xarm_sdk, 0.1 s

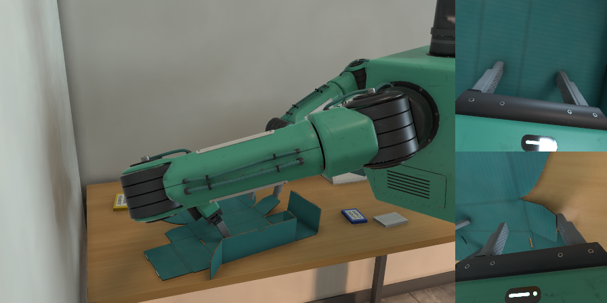R 526 -39 50, 10 24 -97, -32 -91 -26, 81. L 534 156 18, -16 -43 -89, -94 35 0, 90. Base. Camera -217 959 649, 63 -70 -34, -75 -66 0
right.set_servo_cartesian([526.1, -39.0, 50.3, -164.8, -0.6, -19.4])
right.set_gripper_position(626)
left.set_servo_cartesian([534.0, 155.7, 17.7, -180.0, -27.3, -110.7])
left.set_gripper_position(694)
base.move(0.0, 0.0, 0.0)

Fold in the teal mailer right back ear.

right.set_servo_cartesian([532.1, -24.2, 70.1, -157.3, -0.4, -19.5])
right.set_gripper_position(621)
left.set_servo_cartesian([530.4, 154.9, 1.0, -180.0, -27.1, -111.2])
left.set_gripper_position(695)
base.move(0.1, 0.2, 0.0)
